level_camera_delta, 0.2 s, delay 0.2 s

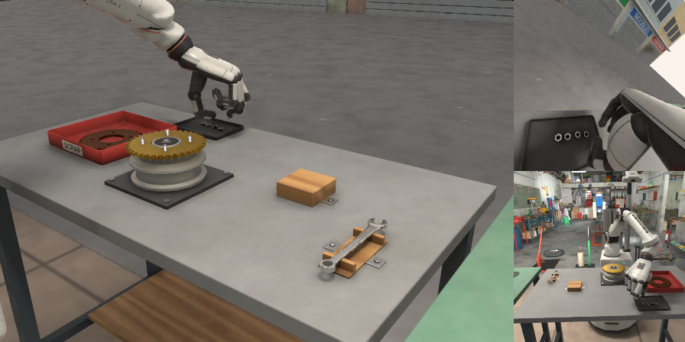R -91 371 1201, 5 100 1, 98 -5 20, 11, tips 25 44 155, 25 90 156, 9 61 106, -14 57 94, -30 56 85. Base. Camera 409, -1 39 92, 100 1 0

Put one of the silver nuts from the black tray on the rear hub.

R497530514501495501499t500500499i500499500m500500500r500500500l500500500 B500500500
